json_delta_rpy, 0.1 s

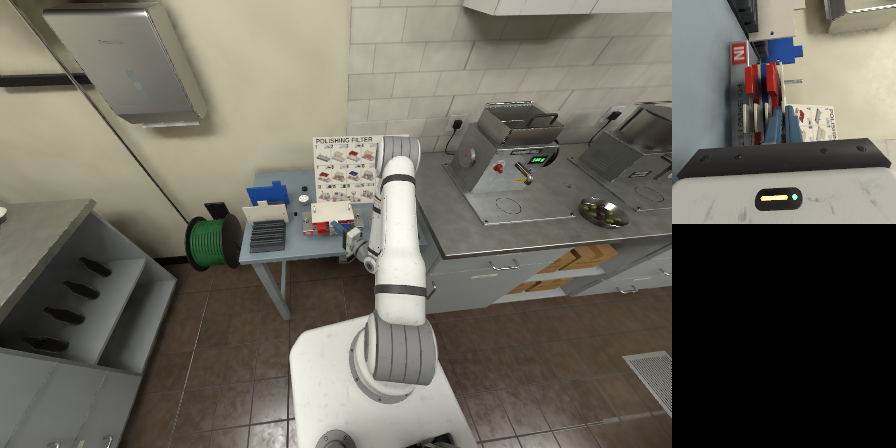R 546 7 935, 89 46 -2, 3 0 100, 3. Base. Camera -2 132 1620, 62 -15 -77, -23 -97 0

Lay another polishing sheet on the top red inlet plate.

{"arm": {"grip": 0.00}}
